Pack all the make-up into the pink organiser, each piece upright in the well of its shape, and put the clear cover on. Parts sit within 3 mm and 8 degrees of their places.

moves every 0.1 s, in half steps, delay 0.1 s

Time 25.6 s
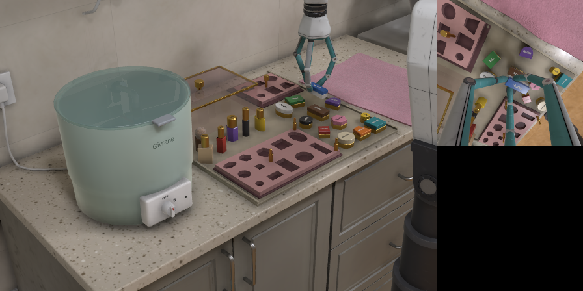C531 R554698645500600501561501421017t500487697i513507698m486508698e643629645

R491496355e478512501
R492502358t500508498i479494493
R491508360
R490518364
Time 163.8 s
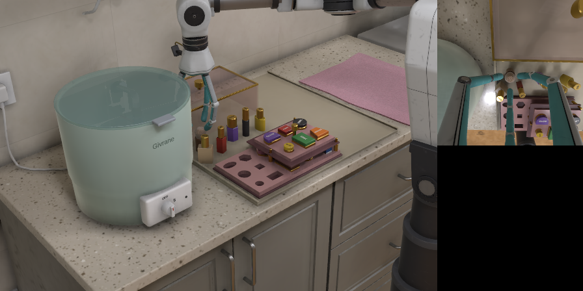C531 R480702609500600500599500517038t500475699i522513699m478513699e568627624

R500534496
R500528496
hold
R501506498
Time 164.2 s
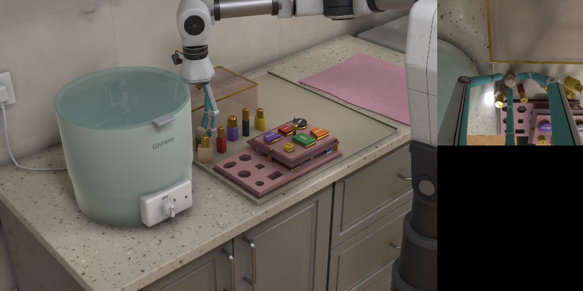C531 R480708609500600500599500517038t500475699i522513699m478513699e567629623

hold
Rt500502500i498499500m502499500
Rt500508500i493496500m507496500
Rt500501500i498499500m502499500
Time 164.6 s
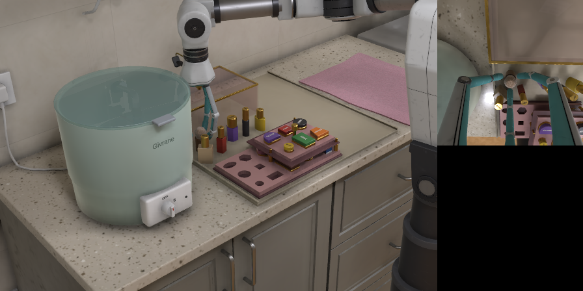C531 R480708609500600500599500517036t500476699i521512699m479512699e568630623

Rt500508498i490495497m510495497
Rt500504500i497499500m503499500
Rt500503501i497499501m503499501
Rt500503499i494496498m506496498
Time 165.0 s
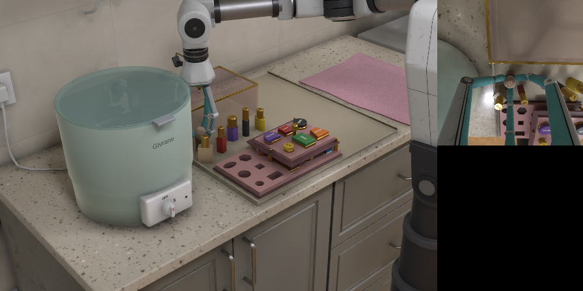C531 R480708609500600500599500517025t500482699i516510699m484510699e568630623

Rt500510495i484490493m516490493
Rt500517493i477486489m523486489
Ri478488491m521488491
hold
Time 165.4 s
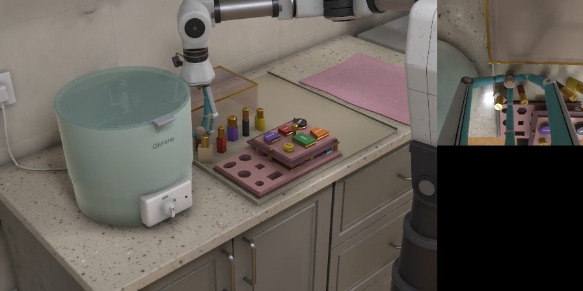C531 R480709609500600500599500517021t500482698i514508698m486508698e568630623

hold
R499484497i479487491
R500466496
R501436494
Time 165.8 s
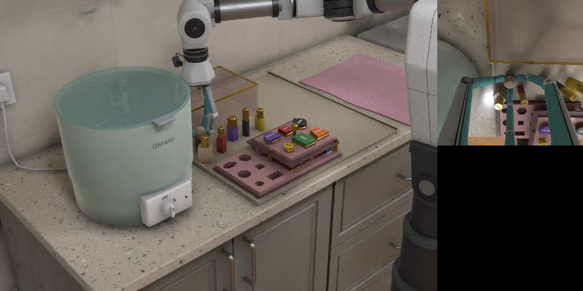C531 R480708609500600500599500517021t500482698i514508698m486508698e568629623

R507414488
R516392475
R527382460
R544390438
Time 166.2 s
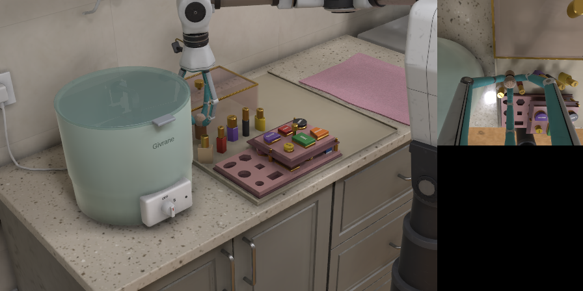C531 R481694607500600500599500517021t500482698i514508698m486508698e569622626

R560408419
R573440402499502497500
R579470391
R581502388
